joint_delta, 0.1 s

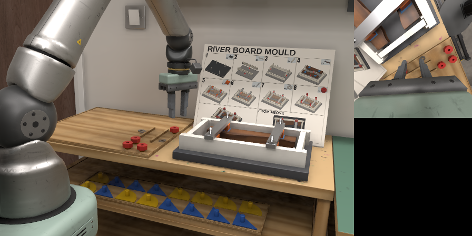R joints 24 30 17 99 -11 53 -61, 550 -97 99, -1 0 -100, -86 51 1, 33. Torso joints 471. Base. Camera -430 -472 375, 90 35 -27, 36 -93 2

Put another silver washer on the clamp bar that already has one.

R432522502482493492571500 B500500500
